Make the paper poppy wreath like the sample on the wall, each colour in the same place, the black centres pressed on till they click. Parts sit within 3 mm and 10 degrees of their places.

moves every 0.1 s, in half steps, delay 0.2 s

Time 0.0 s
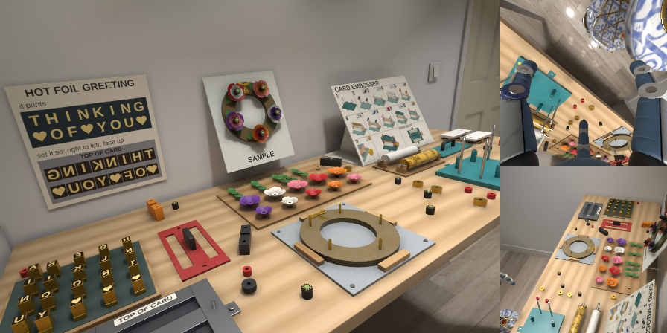C518 R675542393499600501428500430142t500418647i571541647m429541647e696453318

hold
B502502499
B506508497
B511516494
B516523490
B522530487
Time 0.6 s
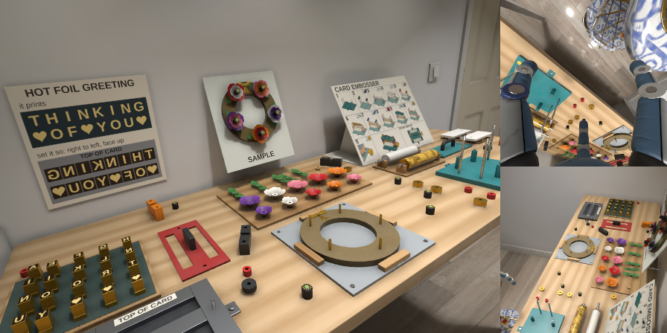C518 R671542392499600501428500431142t500418647i571541647m429541647e692453318

B527537485
B531542483
B535547481
B538550479
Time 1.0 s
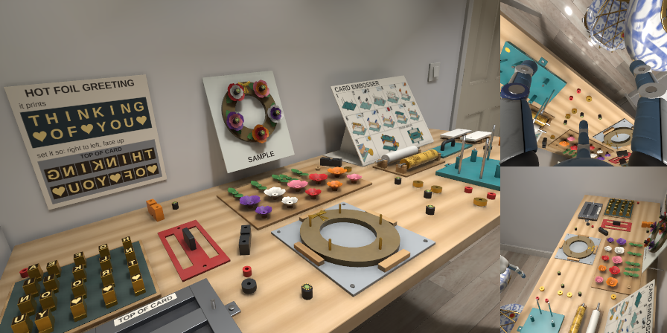C518 R657542391499600501425500434142t500418647i571541647m429541647e674453316

B540554477
B541555477
B542556477
B541555477
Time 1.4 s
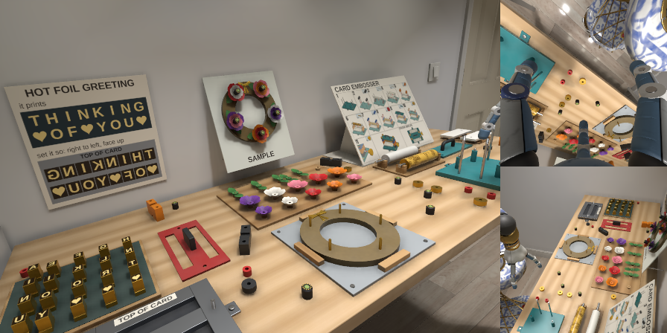C518 R631542391499600501420500440142t500418647i571541647m429541647e646453314

B540554478
B538551479
B535547480
B531542482
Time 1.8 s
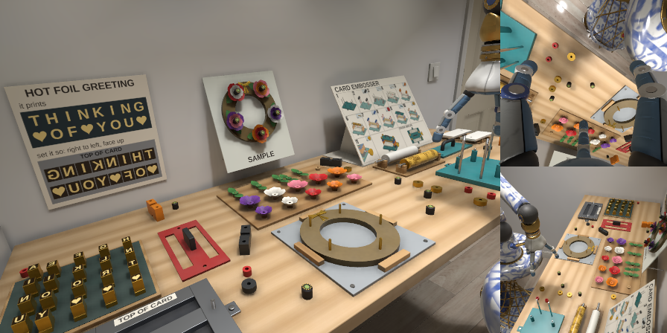C518 R608542392500600501416500445142t500418647i571541647m429541647e618453315

B527537485
B522531488
B517523490
B512516493
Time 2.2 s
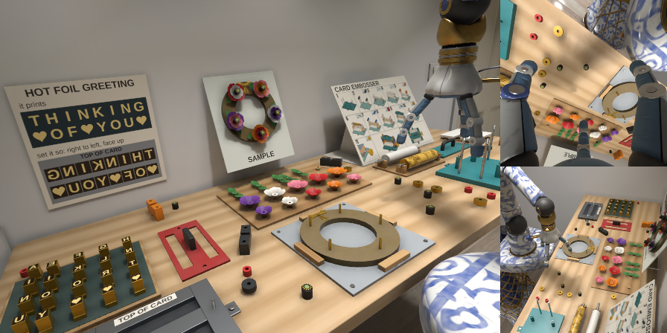C518 R593542394500600501414500449142t500418647i571541647m429541647e598453317

B506508497
hold
hold
hold
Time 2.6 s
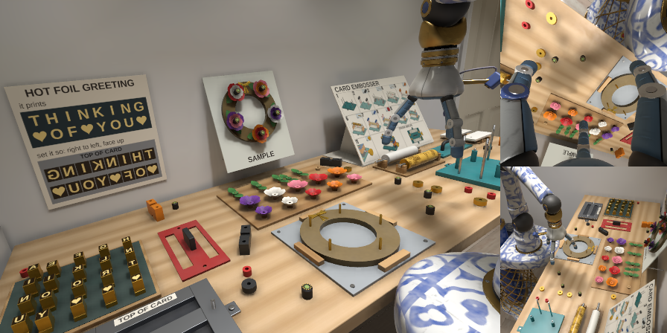C518 R591542394500600501414500450142t500418647i571541647m429541647e593453317

hold
hold
hold
R500506500
R500520500e500518500
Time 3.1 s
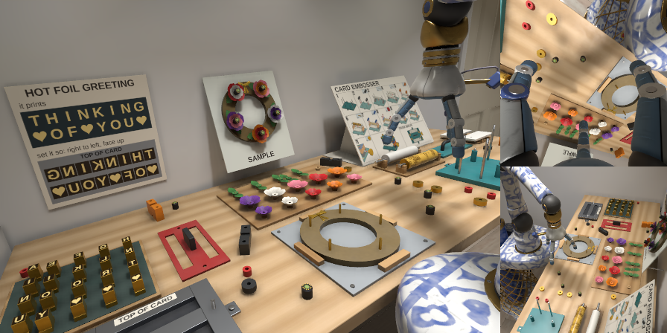C518 R591542394499600501414500450142t500418647i571541647m429541647e593453317

R500536500e500536500
R500546500e500544500
R500548500e500542502
R500542500e500542500
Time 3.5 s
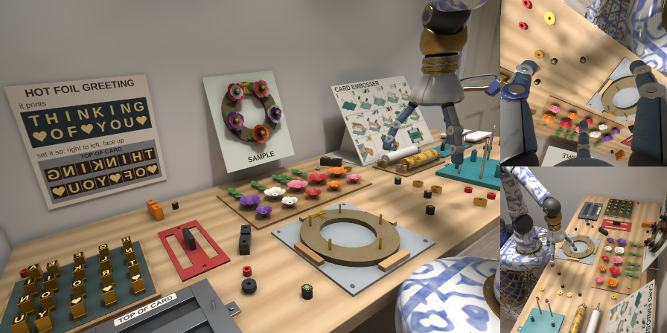C518 R591549394500600501414500450142t500418647i571541647m429541647e593459318

R500528500e501542496
R500512500
hold
hold
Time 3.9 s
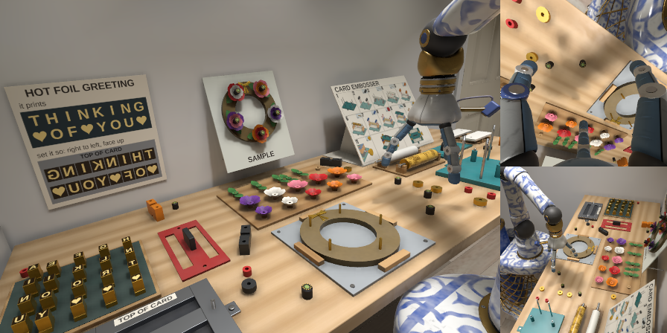C518 R591555394500600501414500450142t500418647i571541647m429541647e593467317

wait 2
Rt500499498i499500499m501500499
Rt500508502i490494503m510494503
Rt500523507i484491505m516491505
Rt500523506i484491504m516491504
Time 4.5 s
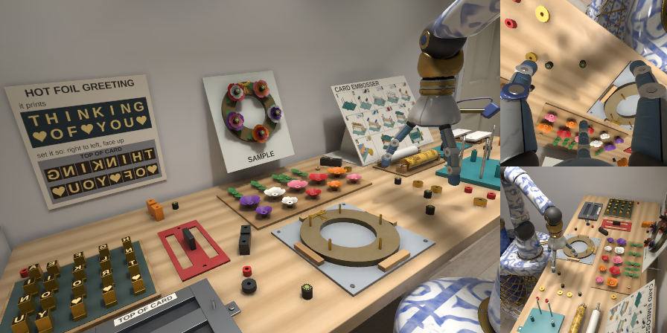C518 R591555394500600501414500450142t500418646i570540647m430540647e593466317

Rt500524504i484491503m516491503
Rt500529500i484491502m516491502
Rt500529497i484491501m516491501
Rt500529494i484491500m516491500
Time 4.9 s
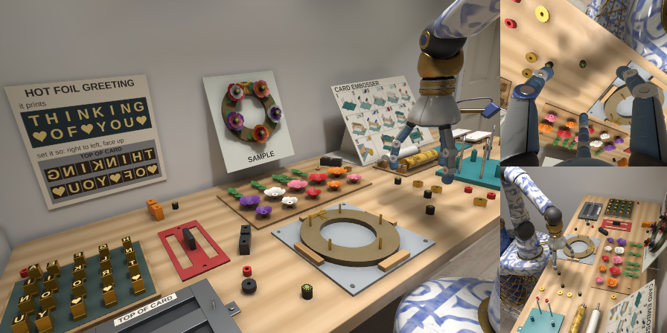C518 R591555394500600501414500450098t500447653i551529652m449529652e593466317

Rt500528490i484491498m516491498
Rt500526488i486492498m514492498
Rt500525485i489493497m511493497
Rt500522483i492495497m508495497
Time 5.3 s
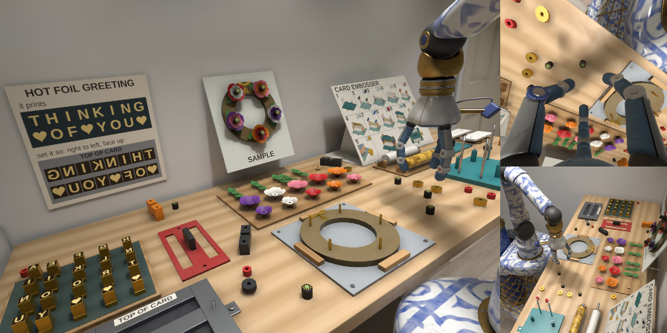C518 R591555394500600501414500450042t500485645i531518651m469518651e593466317

R498500502t500519483i494496497m506496497
R482502506500508500500t500516485
R463506512500516500500t500513487
R441508520500524500500t500512482
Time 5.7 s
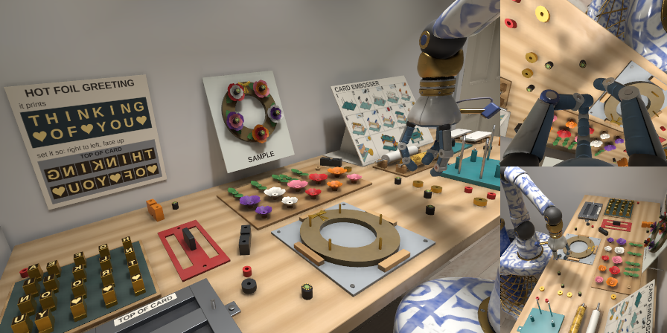C518 R589556395500600501412500452026t500516623i521512648m479512648e593466318

R425510527500530500500t500508488i499500499m501500499
R412514530500536500500t500504493
R403514531500540500500t500501496
R401514532502540500500t500500497
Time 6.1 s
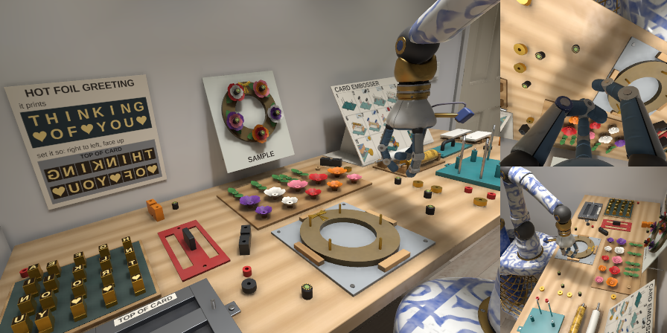C518 R573558400500600500404500472032t500527607i520511647m480511647e591466326

R403514534502540502500t500500497
R403514534502540502500t500500496
R403514532502540502500t500500496
R401514532502540500500
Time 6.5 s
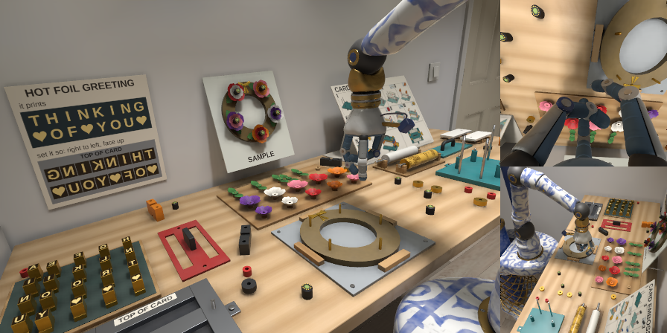C518 R555561406500600500400500498032t500528603i519512646m481512646e586469339

R401516534500540500500
R403516534502540502500
R403514534502540502500
R403514532502540500500t500500501
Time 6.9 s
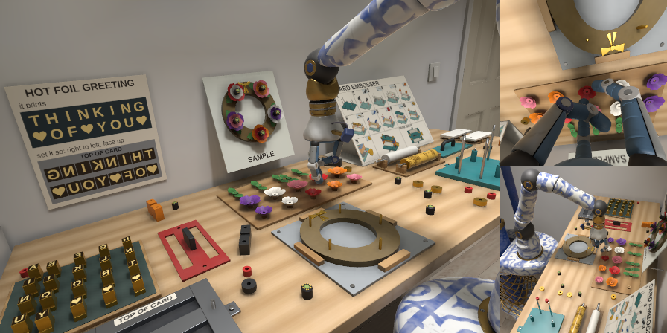C518 R533564413501600500404501527032t500528600i519512646m481512646e577474353

R403514534502540500500
R403514534502540502500t500501502
R403514534502540502500t500501502
R401516534502540500500
